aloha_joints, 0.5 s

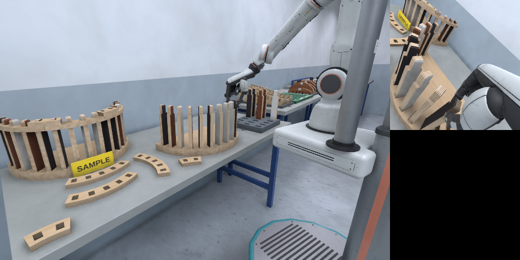R joints -2 -6 137 50 31 -93, 498 122 188, 4 3 -100, 77 63 5, 8, tips 21 48 175, 22 90 178, 10 64 89, -14 61 79, -32 60 72. Torso joints 531. Base. Camera -341 849 402, 83 -47 -31, -50 -87 -2
[-0.039, -0.106, 2.392, 0.880, 0.543, -1.627, 0.06, 0.021, 0.048, 0.175, 0.022, 0.090, 0.178, 0.010, 0.064, 0.089, -0.014, 0.061, 0.079, -0.032, 0.060, 0.072, 0.531, 0.000, 0.000, 0.000]

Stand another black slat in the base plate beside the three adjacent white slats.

[-0.039, -0.101, 2.395, 0.889, 0.539, -1.635, 0.22, 0.021, 0.032, 0.176, 0.021, 0.103, 0.178, 0.009, 0.062, 0.098, -0.014, 0.058, 0.087, -0.031, 0.057, 0.080, 0.531, 0.000, 0.000, 0.000]
